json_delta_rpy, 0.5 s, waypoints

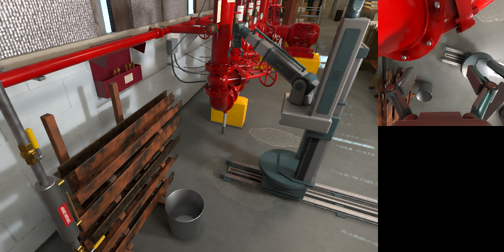R 579 -238 994, 5 -11 -99, -95 -32 -1, 96. Base. Camera 193 1539 1464, 34 -77 -54, -91 -41 0

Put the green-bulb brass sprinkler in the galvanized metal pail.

{"arm": {"position": {"x": 21.8, "y": 86.3, "z": -21.7}, "rotation": {"roll": 3.3, "pitch": -11.4, "yaw": -20.3}, "grip": 0.58}}
